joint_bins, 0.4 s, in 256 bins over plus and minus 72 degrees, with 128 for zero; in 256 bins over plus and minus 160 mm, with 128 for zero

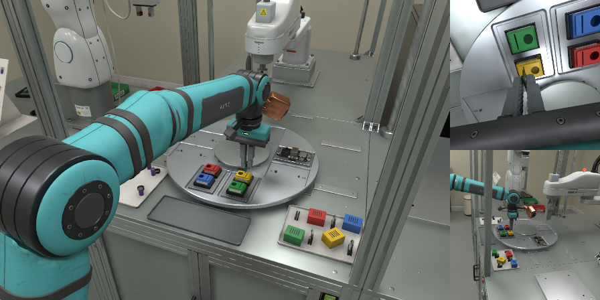R joints 29 17 84 0 79 -6, 733 -367 106, 0 0 -100, 38 92 0, 8. Base. Camera -47 -308 647, 84 0 -54, 0 -100 0

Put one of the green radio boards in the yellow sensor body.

128 131 125 128 136 128 0 128 128 128
